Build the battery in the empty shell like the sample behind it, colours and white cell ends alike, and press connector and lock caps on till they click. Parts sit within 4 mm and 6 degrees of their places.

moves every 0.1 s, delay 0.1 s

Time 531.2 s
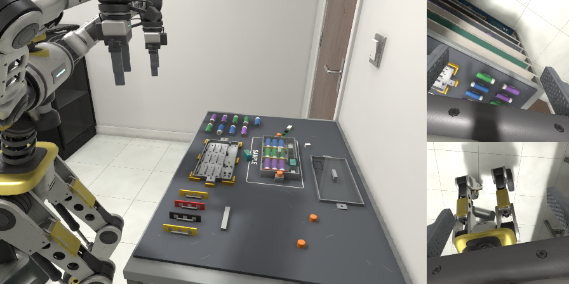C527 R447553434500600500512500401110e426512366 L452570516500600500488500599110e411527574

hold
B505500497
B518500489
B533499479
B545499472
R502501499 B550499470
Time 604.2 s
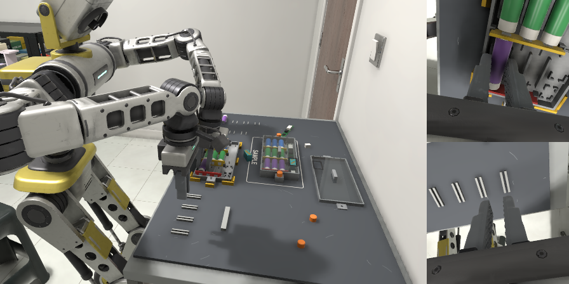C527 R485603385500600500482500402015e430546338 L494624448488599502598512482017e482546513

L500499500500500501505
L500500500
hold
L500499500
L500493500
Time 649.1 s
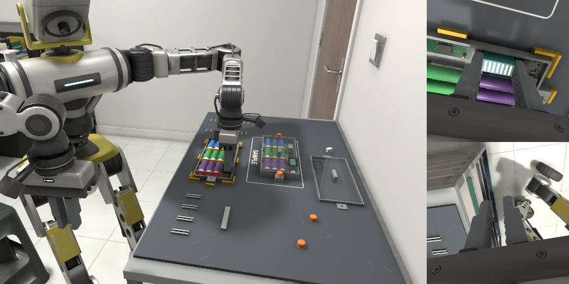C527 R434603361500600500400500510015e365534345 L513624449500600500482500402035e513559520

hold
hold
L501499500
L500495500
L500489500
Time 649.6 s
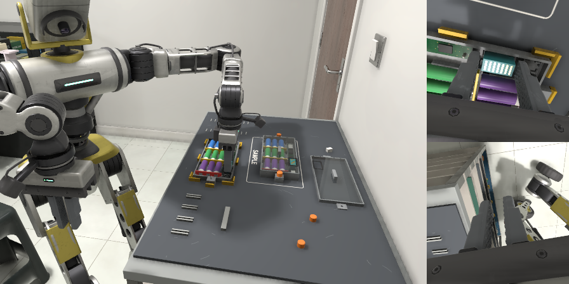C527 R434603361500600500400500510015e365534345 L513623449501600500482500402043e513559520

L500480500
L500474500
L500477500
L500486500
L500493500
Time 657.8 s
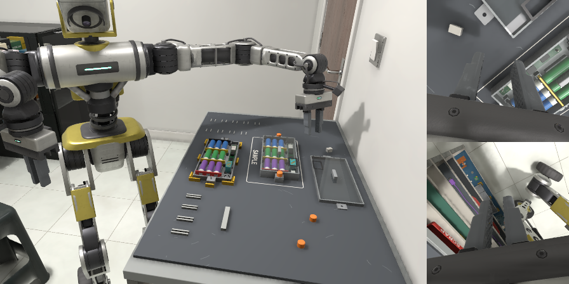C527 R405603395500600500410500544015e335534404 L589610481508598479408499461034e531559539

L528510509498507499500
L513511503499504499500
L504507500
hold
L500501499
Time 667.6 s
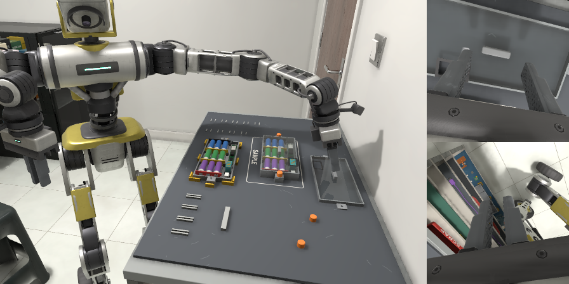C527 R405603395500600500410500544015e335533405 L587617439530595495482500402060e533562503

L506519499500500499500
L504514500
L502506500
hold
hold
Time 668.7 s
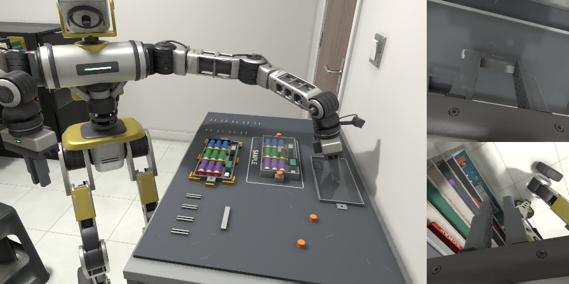C527 R405603395500600500410500544015e335533405 L590624439531595495482500402039e533564501

L500487500
L497478500500504500500
L492473501500509500500
L483477504500518500500
L474486506500528501500
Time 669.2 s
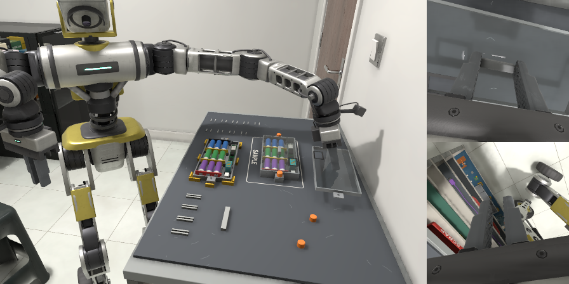C527 R405603395500600500410500544015e335533405 L586613439530595490467501405039e534560508

L465492508500537501500
L459494510500544501500
L455495511500547501500
L454495511500548501500
L454496512500548501500
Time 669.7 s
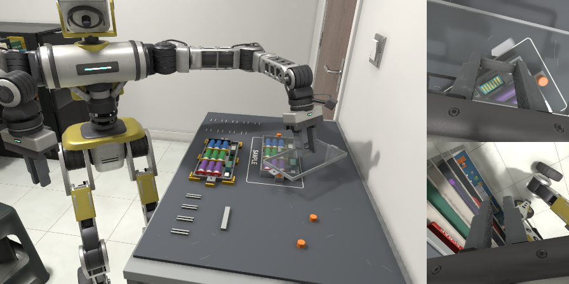C527 R405603395500600500410500544015e335533405 L564610445513595472409501459039e534560528

L454496512500548501500
L454497513501548501500
L454498514501548501500
L454499514500548501500
L454500515500548502500
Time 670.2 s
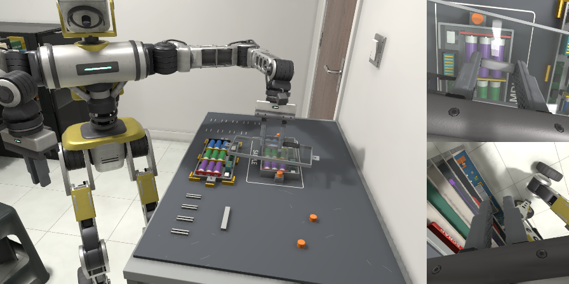C527 R405603395500600500410500544015e335533405 L538608452486595473412500547039e532559537

L455500516501548501500
L456501516501548501500
L456502516501547501500
L458502516500546501500
L464505515500541501500e503499490
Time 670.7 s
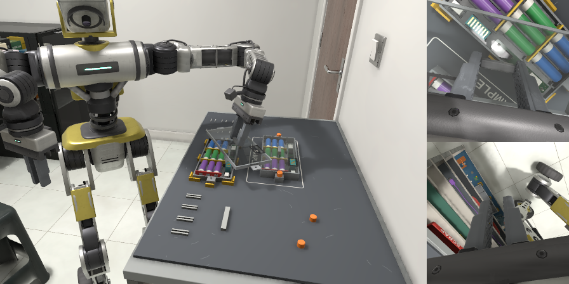C527 R405603395500600500410500544015e335533405 L514609461470595496483499598039e532560535

Re499503499 L471509512500533500500e503498490
L482511507500521500500
L491511503500510501500
L497507502
hold
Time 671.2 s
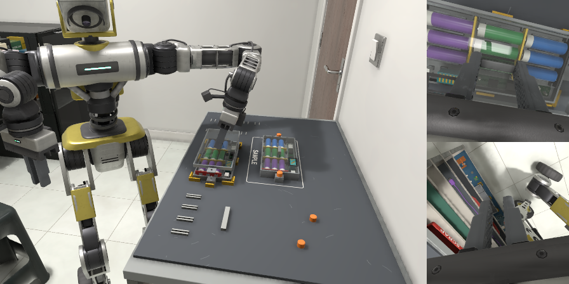C527 R405603395500600500410500544015e335534404 L505614465470595507518499598039e533560533

L500500500500500500500
hold
hold
L500503499
L500507498499500500500
L500508498
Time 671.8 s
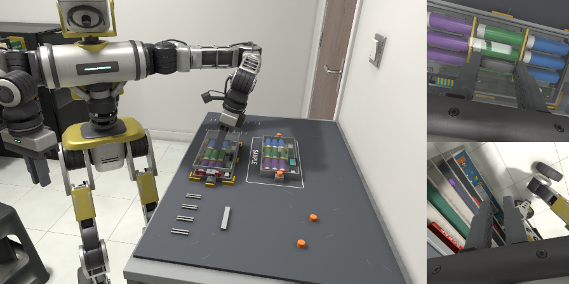C527 R405603395500600500410500544015e335534404 L505615464470595506518499598039e533560532

L500508499
L500507500
L500506500
L500506500
L501505500
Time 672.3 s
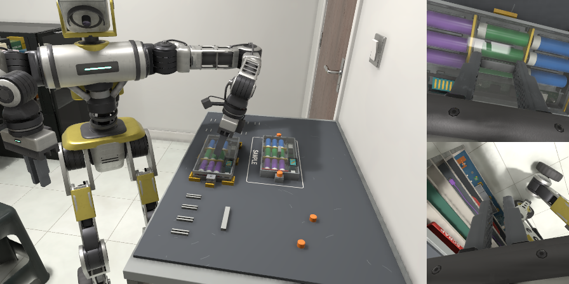C527 R405603395500600500410500544015e335534404 L505619464470595506518500598039e533561532

L501503500
L500501500
hold
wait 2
L500500500500500500510
hold
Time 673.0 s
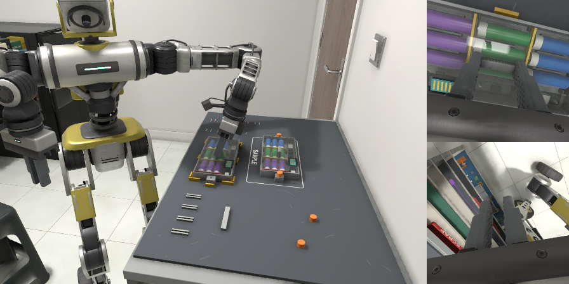C527 R405603395500600500410500544015e335534404 L505620464469595505518500598045e533561532

hold
hold
hold
L501495500
L502489500
L503481500
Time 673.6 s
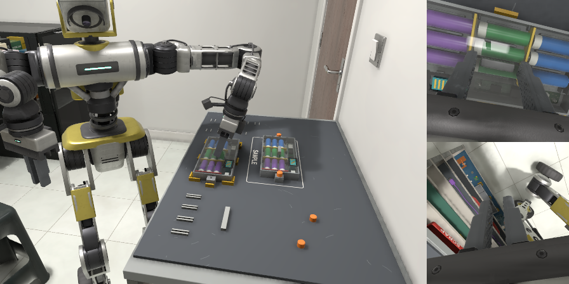C527 R405603395500600500410500544015e335534404 L506618464470595505518500598049e533560532

L504476499
L503480499
L502487499
L501493500
hold
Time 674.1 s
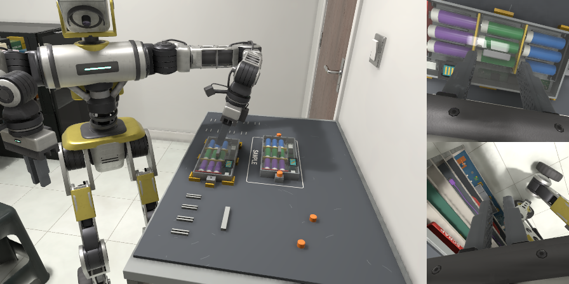C527 R405603395500600500410500544015e335534404 L507609464470595505518500598049e533559533

hold
hold
B500500502
B500500508
B500500517
B500500527
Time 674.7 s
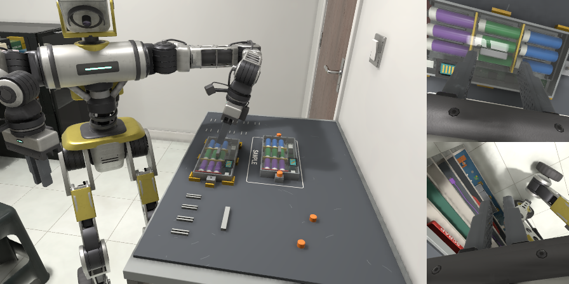C527 R407603395500600500409500541015e337534403 L508609467469595505516500599049e532559536

B500500536
R501500500 B500500544
L500500501 B500500551
B500500558
B500500564
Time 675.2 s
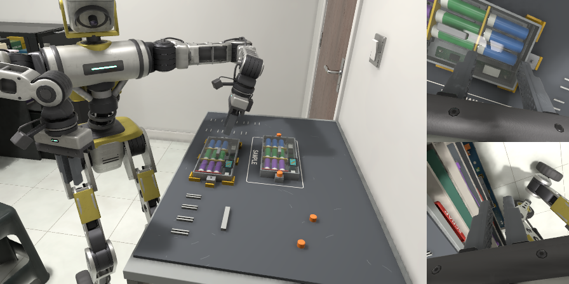C527 R427603398500600500403500525015e357534392 L513609486469595499498500600049e525559558

B500500569
L501500501501499500500 B500500573
B500500576
L500500500500500500500 B500500579
B500500580
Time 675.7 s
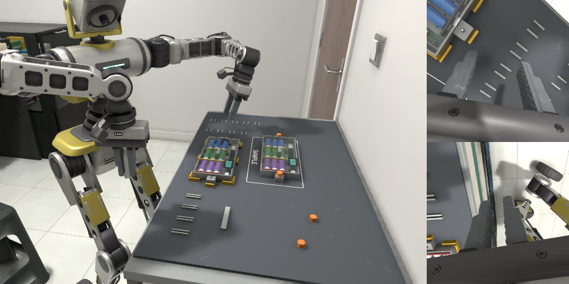C527 R456603408500600500400500496015e390534383 L514609517470595491469500595049e505559590

R501500501 B500500580
B500500578
R500500500 B500500576
B500500573
B500500570
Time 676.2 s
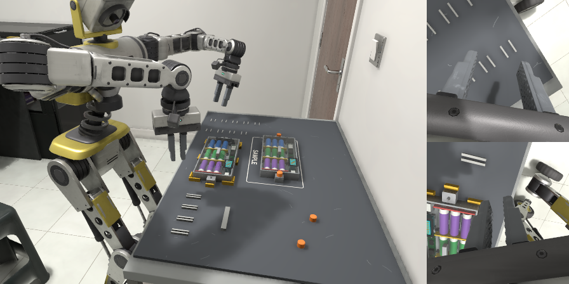C527 R483603428500600500406500467015e427534385 L506609549475595482443500582049e475559616

B500500565
B500500558
B500500551
B500500544
R500500499 B500500536
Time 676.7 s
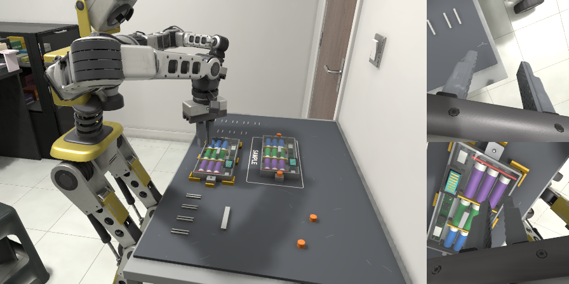C527 R497603447500600500415500447015e452534392 L494609570479595477426500568049e450559628

L501500499 B500500527
R499500499 B500500518
R499500499 B500500509
hold
hold
